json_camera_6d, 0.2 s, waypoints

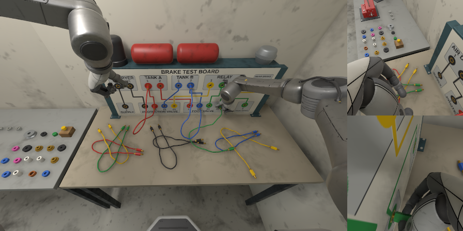R 304 -50 885, -38 23 90, 90 31 30, 2, tips 17 37 122, 20 61 121, 7 49 68, -11 46 60. L -206 -101 505, 35 24 91, 92 -27 -28, 10, tips 17 -32 123, 18 -70 124, 7 -47 80, -11 -43 71. Base. Head -1 47. Camera 704, 0 -68 -73
{"right": {"position": [0.304, -0.050, 0.885], "rotation": [0.215, -0.922, 0.322, 0.901, 0.315, 0.299], "gripper": 0.002, "thumb": [0.017, 0.037, 0.122], "index": [0.020, 0.061, 0.121], "middle": [0.007, 0.049, 0.068], "ring": [-0.011, 0.046, 0.060]}, "left": {"position": [-0.206, -0.101, 0.505], "rotation": [-0.183, -0.931, 0.315, 0.920, -0.275, -0.279], "gripper": 0.010, "thumb": [0.017, -0.032, 0.123], "index": [0.018, -0.070, 0.124], "middle": [0.007, -0.047, 0.080], "ring": [-0.011, -0.043, 0.071]}, "base": [0.000, 0.000, 0.000], "head": [-0.011, 0.821]}

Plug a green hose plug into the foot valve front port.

{"right": {"position": [0.303, -0.054, 0.889], "rotation": [0.218, -0.923, 0.317, 0.899, 0.316, 0.302], "gripper": 0.000, "thumb": [0.021, 0.064, 0.109], "index": [0.024, 0.038, 0.107], "middle": [0.007, 0.049, 0.068], "ring": [-0.011, 0.046, 0.060]}, "left": {"position": [-0.206, -0.103, 0.510], "rotation": [-0.184, -0.930, 0.318, 0.920, -0.277, -0.279], "gripper": 0.010, "thumb": [0.017, -0.031, 0.123], "index": [0.018, -0.069, 0.124], "middle": [0.007, -0.047, 0.079], "ring": [-0.011, -0.044, 0.071]}, "base": [0.000, 0.000, 0.001], "head": [-0.011, 0.821]}
